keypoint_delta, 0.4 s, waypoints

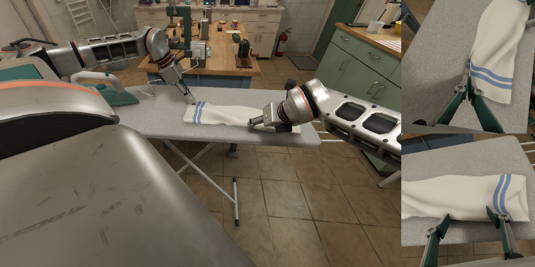R 235 419 485, -1 79 62, 100 0 2, 90. L -40 412 643, 47 88 1, 3 0 -100, 2. Camera 1328, 0 69 72, 100 0 0

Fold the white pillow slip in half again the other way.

R500500500 L499502506500500483499500519
